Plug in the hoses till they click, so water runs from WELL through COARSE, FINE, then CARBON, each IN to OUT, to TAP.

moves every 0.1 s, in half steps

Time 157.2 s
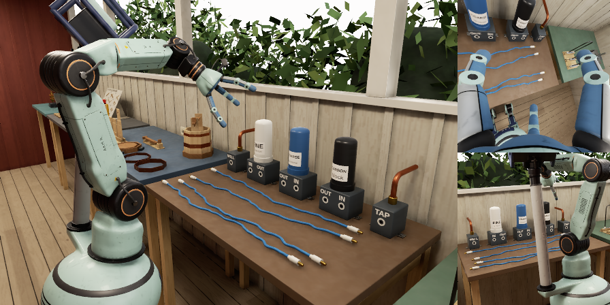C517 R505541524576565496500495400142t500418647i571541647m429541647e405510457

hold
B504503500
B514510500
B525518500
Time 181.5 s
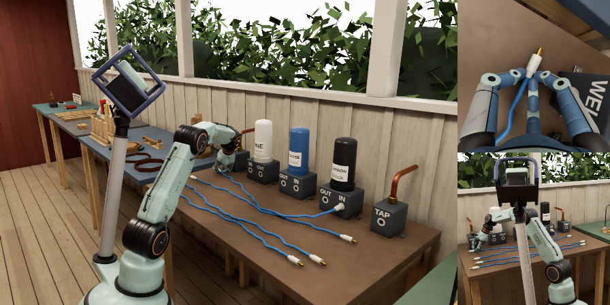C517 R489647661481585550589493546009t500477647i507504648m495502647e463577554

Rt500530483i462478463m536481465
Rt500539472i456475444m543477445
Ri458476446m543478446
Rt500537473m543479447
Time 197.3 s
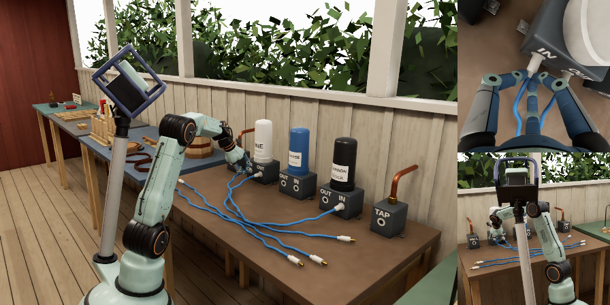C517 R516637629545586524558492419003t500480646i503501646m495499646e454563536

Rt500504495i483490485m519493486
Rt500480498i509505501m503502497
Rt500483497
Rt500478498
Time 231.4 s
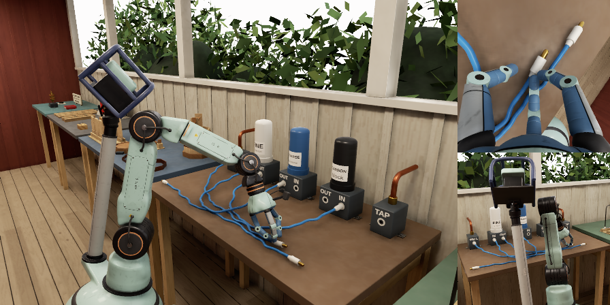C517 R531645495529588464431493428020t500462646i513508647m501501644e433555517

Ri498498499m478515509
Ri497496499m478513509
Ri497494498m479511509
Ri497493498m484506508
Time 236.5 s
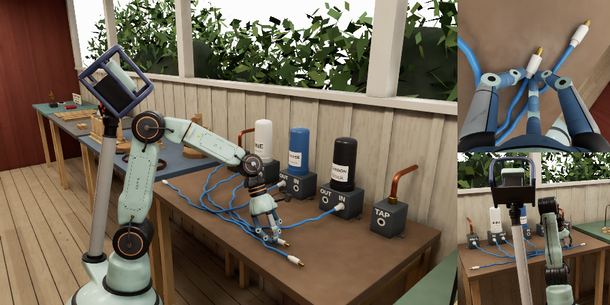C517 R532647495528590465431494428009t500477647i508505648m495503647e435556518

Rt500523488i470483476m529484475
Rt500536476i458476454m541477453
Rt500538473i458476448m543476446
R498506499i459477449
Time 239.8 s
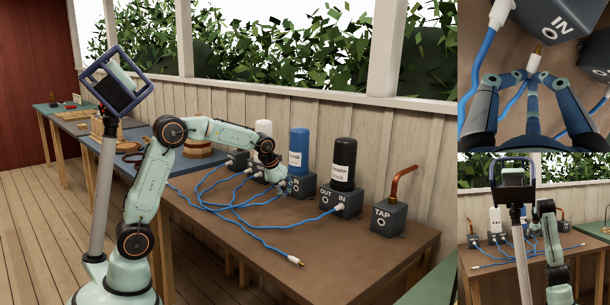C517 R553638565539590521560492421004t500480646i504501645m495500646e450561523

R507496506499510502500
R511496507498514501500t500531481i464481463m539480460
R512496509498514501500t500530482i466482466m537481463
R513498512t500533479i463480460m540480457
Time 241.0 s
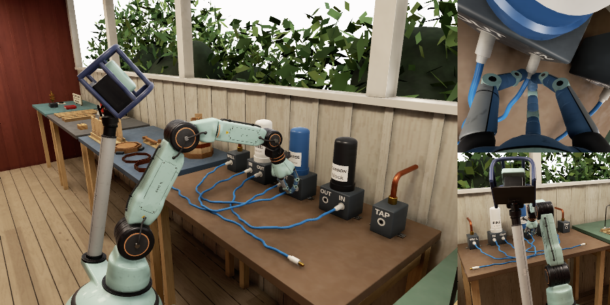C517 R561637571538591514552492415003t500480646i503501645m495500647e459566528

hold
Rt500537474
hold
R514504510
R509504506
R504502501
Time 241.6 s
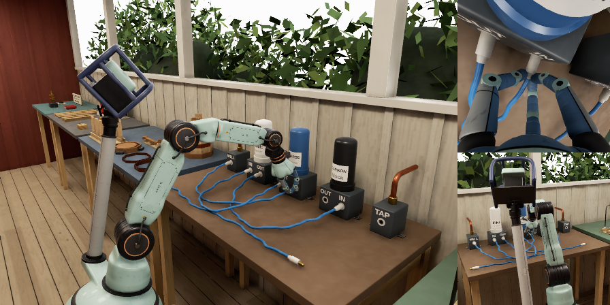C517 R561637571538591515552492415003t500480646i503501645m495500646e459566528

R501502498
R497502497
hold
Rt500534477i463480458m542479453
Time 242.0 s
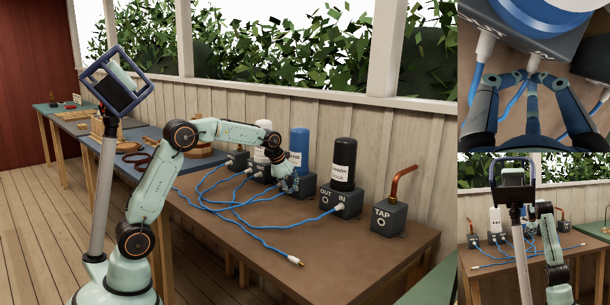C517 R561637571539591515551492415003t500480646i504500645m495500646e457565527

Rt500537474i460479452m544478447
hold
Rt500511493i479490482m526488477
Rt500479499i508506502m503502496
Rt500481497
Rt500479497
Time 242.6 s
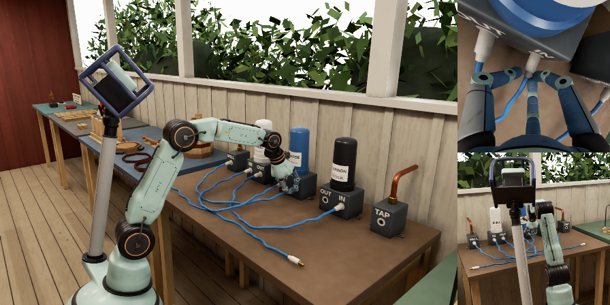C517 R561637571539591515551492415012t500470645i508502645m495500645e457565527

Rt500493501
Rt500502503
Rt500507503
hold
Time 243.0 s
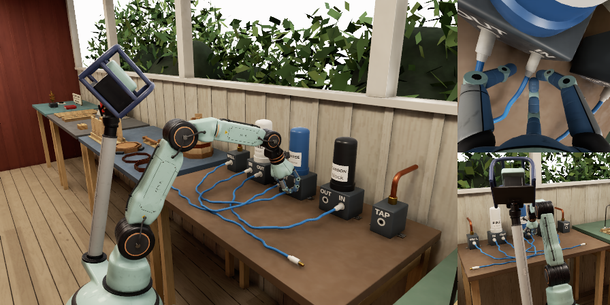C517 R560637571539591515551492415021t500461646i512506647m498501643e457565527

Rt500503501
hold
hold
hold
R494482492500502500500
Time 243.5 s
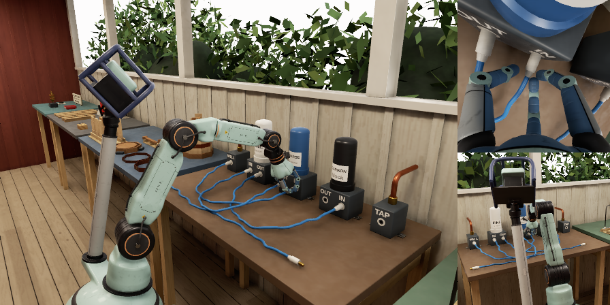C517 R560637571539591515551492415019t500464647i512506647m498501643e457565527

R488462482500506500500
R477442463500514500500
R468436442501522498500
R463450415501536498500
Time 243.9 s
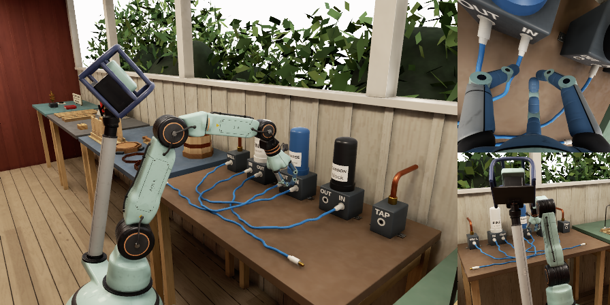C517 R555625561542590510540492409019t500464647i512506647m498501643e450561523

R462472395501548496500
R463488384501552496500
R461492382501554496500
R462496380499556498500
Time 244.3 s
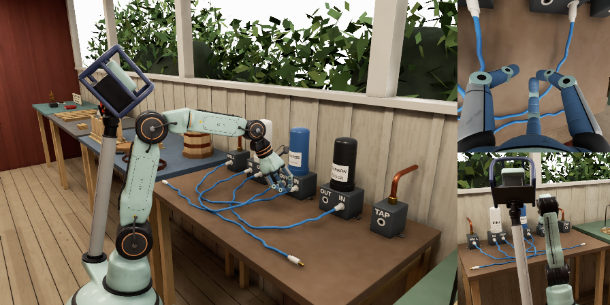C517 R547621536546589495502493400019t500464647i512506647m498502643e436556518

R462500380499554498500
R462502378499552498500
R464504381500550500500
R465510383499550502500
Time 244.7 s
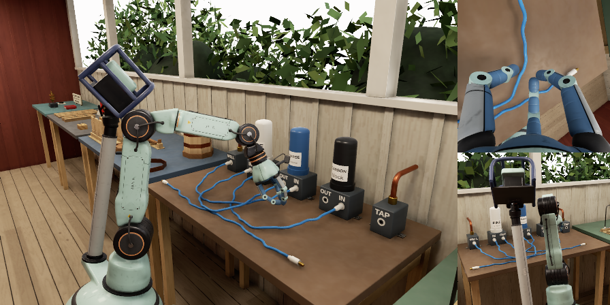C517 R539622509541589479465494407019t500464647i512506647m498502643e427554517

R464514379499550502500
R465514385498546501500
R467518390498542501500
R472522403498538501500
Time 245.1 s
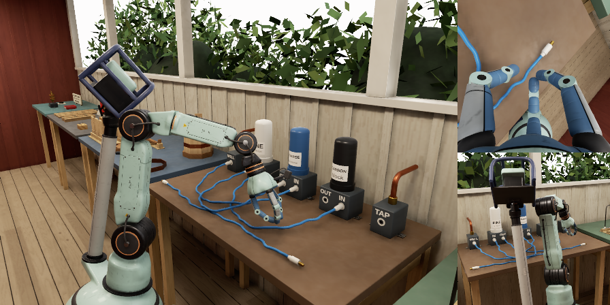C517 R531625485532589467437494423019t500464647i512506647m498502643e426554519

R477524417499534502500
R482522437499526502500
R488520453498520501500
R493512473
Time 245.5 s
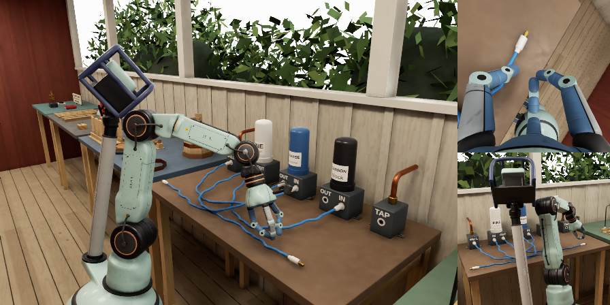C517 R527630472525589462424493435019t500464647i512506647m498502643e429555519

hold
hold
hold
B501499500
B505495500
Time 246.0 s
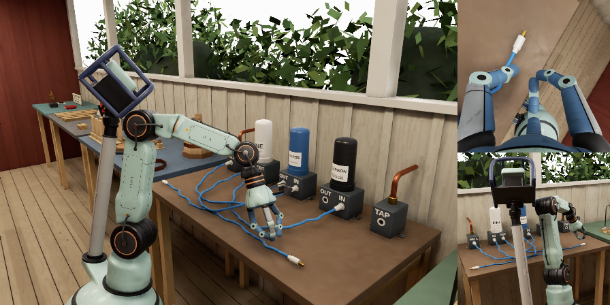C517 R527630472525589461424493436019t500464647i512506647m498502643e430555519

B512488500
B518482500
B519481500
B512488500
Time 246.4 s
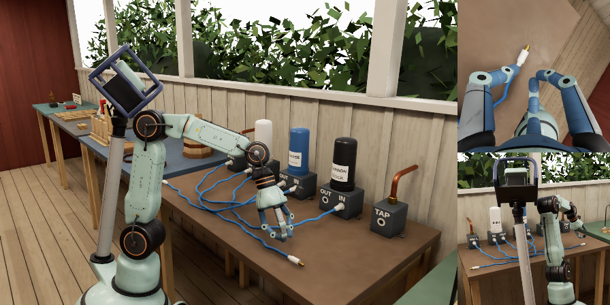C517 R536630471524589461424493436019t500464647i512506647m498502643e439555518

hold
hold
hold
hold
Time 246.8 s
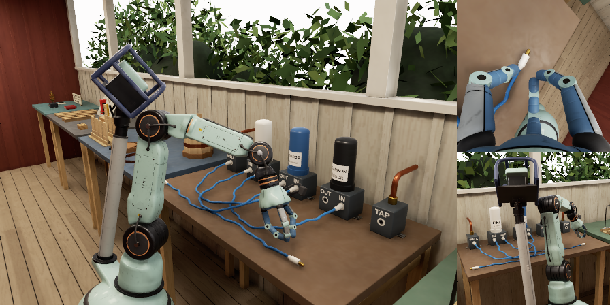C517 R537630471525589461424493436019t500464647i512506647m498502643e440555517

hold
hold
R502522501500502500500
R502544501
R502560499500502500500
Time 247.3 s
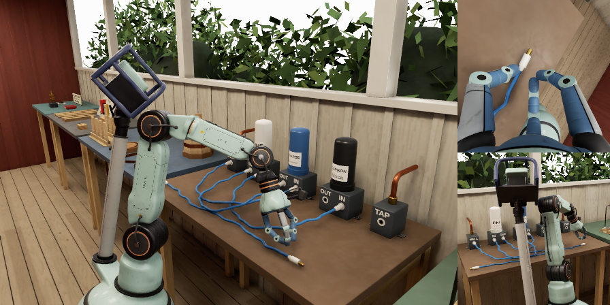C517 R538634471524589461423493436019t500464647i512506647m498502643e441555517

R502564499
R502556501500502500500
R500538500
R500518500
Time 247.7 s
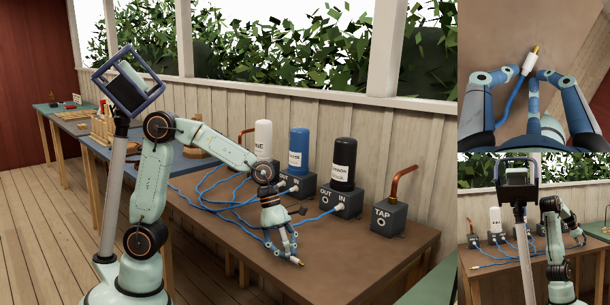C517 R538645471523589460422493437019t500464647i512506647m498502643e446556516

R500504500
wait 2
R500502500t500505500i495497500m498501504
R502502501
R502504501t500505500i494497499m499500503
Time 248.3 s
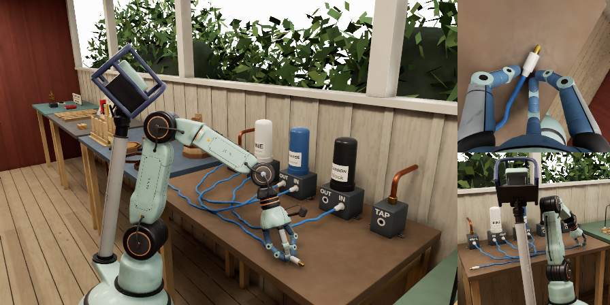C517 R538647471524589461422493437016t500468647i510505648m496502646e446556516

R502504501t500505500i494497499
Rt500505500
R500506500t500505500
R500508500t500505500
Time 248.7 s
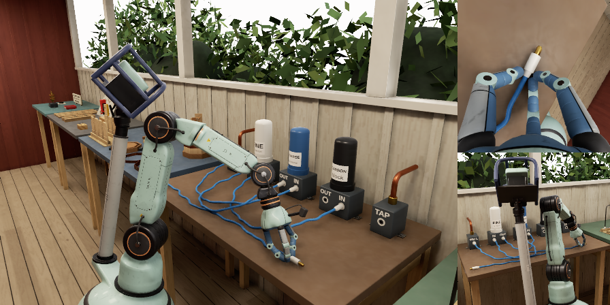C517 R538647471524589461423493437012t500473647i507504648m494502647e446556516

R500508500t500505500
R500508500t500505500
Rt500506500
R499508498t500507497i488493493m511495494
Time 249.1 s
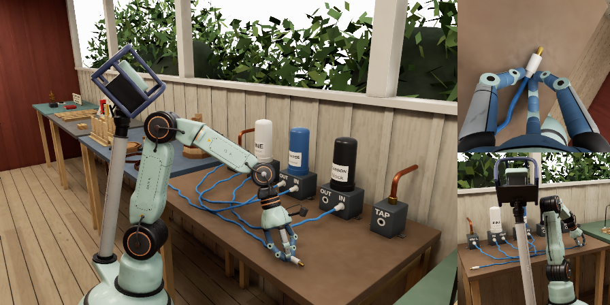C517 R539647471525589461423494437010t500476647i507504648m494502647e446556516

Rt500522489i470483475m528485477
Rt500535477i458476452m541478454
Rt500538474i457476446m543478447
hold
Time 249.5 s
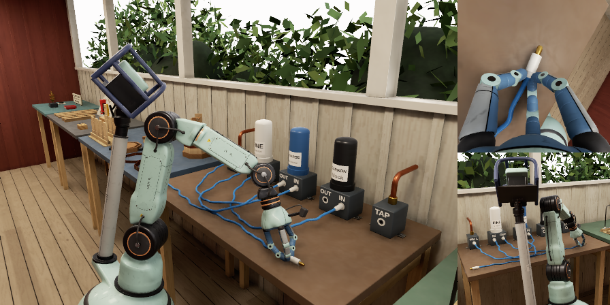C517 R539647471524589461423493437004t500479645i504500646m495499646e447556516

Rt500537474
hold
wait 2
R499484498500498500500
R501460498500494500500
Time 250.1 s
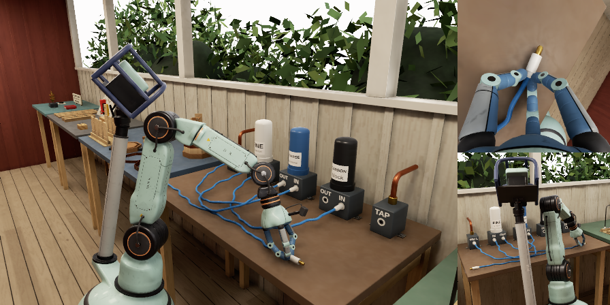C517 R539645471525589461423493436004t500479645i504500646m495499646e446556516

R506424502500488500500t500535477i459478452m542480452
R517406505499482502500t500530481i463480461m538482461
R534416505500468500500t500527485i466482467m535483467
R550446507500454500500t500531481i463480460m538482460
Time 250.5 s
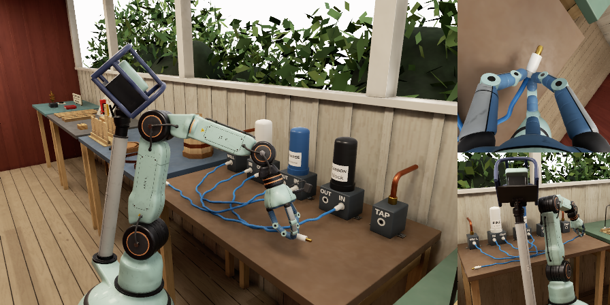C517 R544627472532589466437493423004t500479645i504501646m495499646e442555517

R564468509498446499500t500534478i460479454m541480454
R574480511499444498500t500537474i458477447m543479447
R577486513501442498500
R577492513501444498500
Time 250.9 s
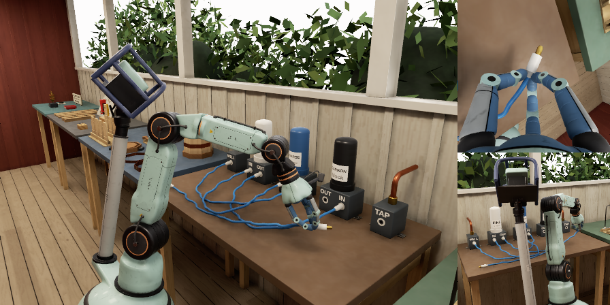C517 R558623475542588480469493405004t500479645i504501646m495499646e450556515

R581498514499444498500m543479448
R586502513498442499500
R591508514500442500500
R595514515500444500500
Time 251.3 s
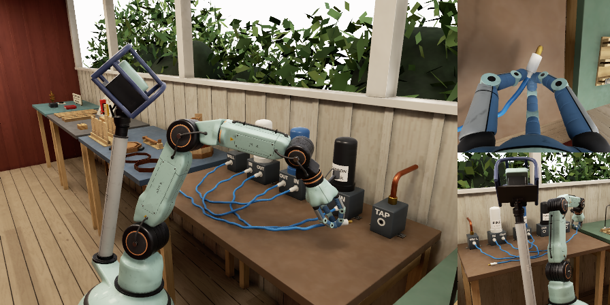C517 R579624479547588500515493401004t500479645i504501646m495499646e466561508

R595518515499444502500
R595522517499444502500
R587530517500450500500
R573536520500458500500
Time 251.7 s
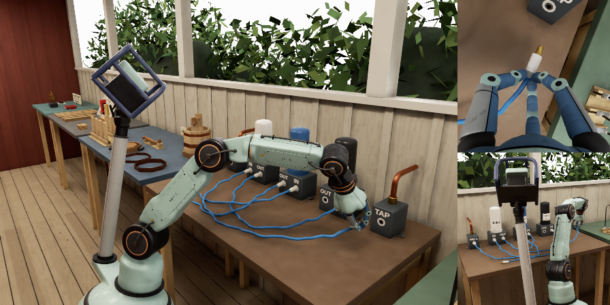C517 R597629482542589516548493412004t500479645i504501646m495499646e487574499

R559542526500472500500
R550546530502484499500
R538532529
R528514520501498498500
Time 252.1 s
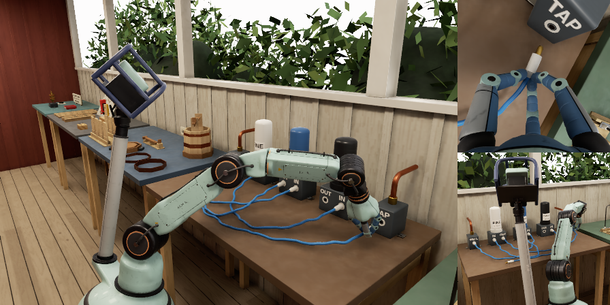C517 R608638489539589522560493420004t500479645i504501646m495499646e499586496

R517502513
R511500507
hold
hold
hold
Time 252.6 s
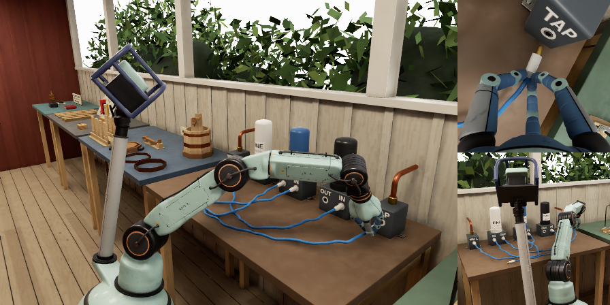C517 R610638490540589522560493421004t500479645i504500646m495499646e501589496

R508496508500504500500
R516494517501506498500
R520496518501504498500
R519498515500502500500
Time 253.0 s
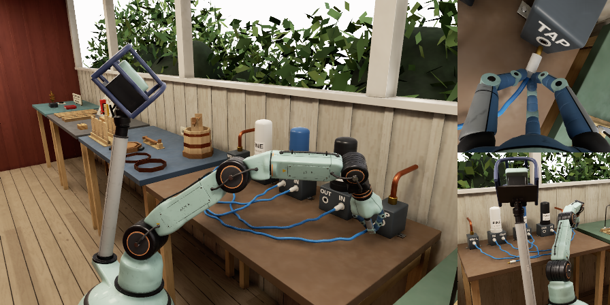C517 R613637493541589521558492419004t500479645i504500646m495499646e502591497

R519500515
R519500515
R521500514
R524502519
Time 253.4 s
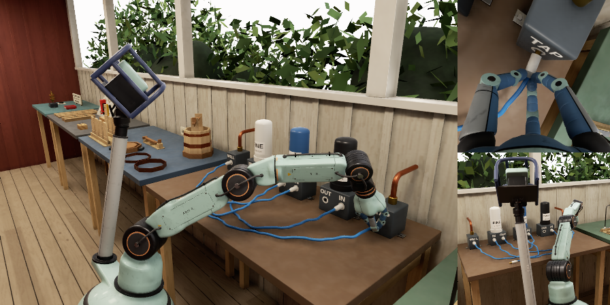C517 R616636495541589521557493418004t500479645i504500646m495499646e507598496

R524500519
R527502524
R525504523i459478448
R523506523
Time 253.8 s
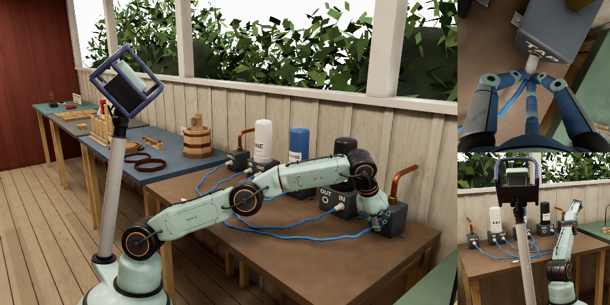C517 R618636495540590520558493419004t500478645i502500645m493498646e512608494

Rt500537475i461478450e502502509
Rt500532480i466480459m546481452e497492510
Re500502506
Ri468480459m548481449e501506504
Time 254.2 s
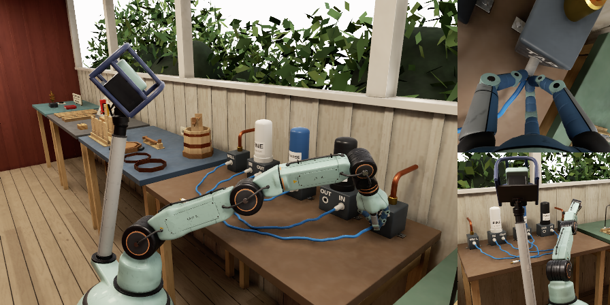C517 R619636497540589521559493419007t500480644i497499643m489498648e513608494

Rt500533479i467480458m548481448e501506504
R516508510t500534478i467480457m548480447e500504508
R511508507i466479456m549480446e491482510
R506508502t500535477i466479454m549480444e480462513
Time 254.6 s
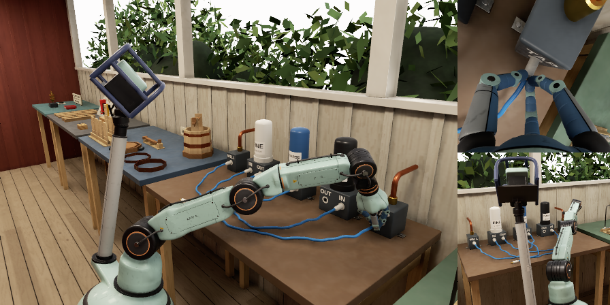C517 R619636497540589521559493419007t500481644i497500643m489498648e512606495

R501508498t500535476i466479453m549480443e478460513
R499508498
R499506498
hold
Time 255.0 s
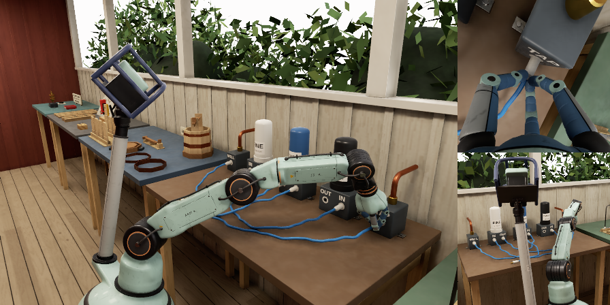C517 R618636497541589521558493419006t500481644i497500643m489498648e508600496

R501506498500502500500
hold
hold
Rt500519489i476485473m540485464
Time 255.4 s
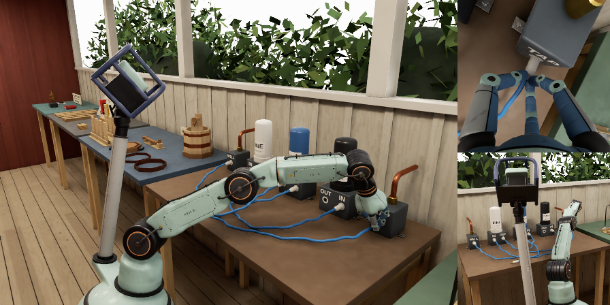C517 R618636497542588521558493419006t500481644i497500643m489498648e508599496

Rt500486499i507503500m508504495
Rt500480498i514507503
R499504498t500480498i513508504m508503495
Rt500486501
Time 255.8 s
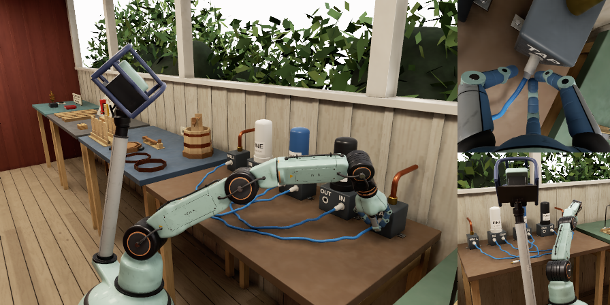C517 R618637497541589521557493418021t500461642i510506646m496501644e508599496

Rt500499503
Rt500504504
Rt500506503
hold
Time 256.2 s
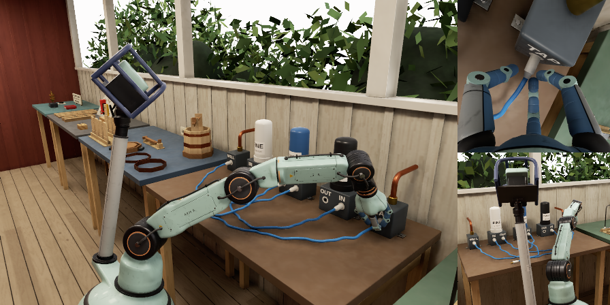C517 R618637497541589521557493418020t500463646i512507647m497501643e508599496

hold
hold
hold
R493480494500498500500
R482458489500492500500
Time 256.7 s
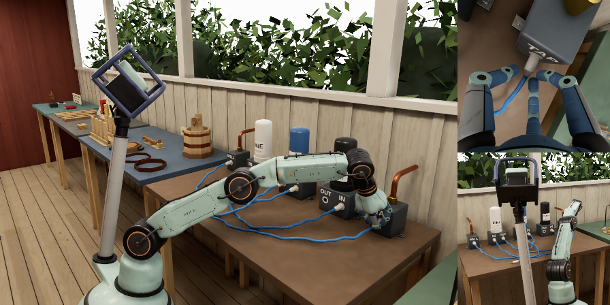C517 R617635496541589521558493419019t500464647i512507647m497501643e508599496

R460438495500482500500
R437430512500470500500
R414448543502460501500
R401474569502454501500
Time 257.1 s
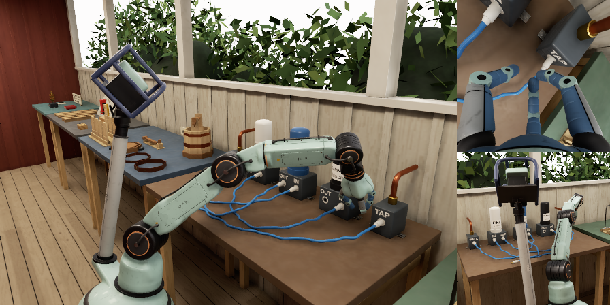C517 R605623499537588530573493432019t500465647i512507647m497501643e499586497

R397488582502454501500
R397490584501454502500
R397492584501452502500
R395494582502450501500
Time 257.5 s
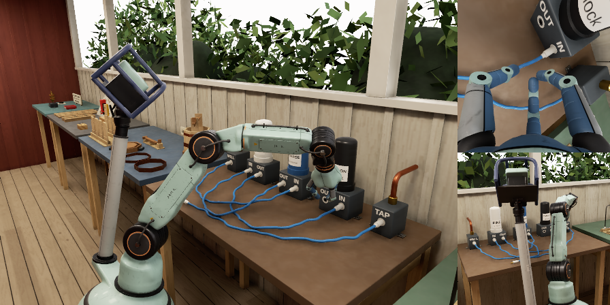C517 R580620520523588542593493465019t500465647i512507647m497501643e481570507

R394496579502452501500
R390498576501452502500
R390500570499454502500
R387502567499458502500
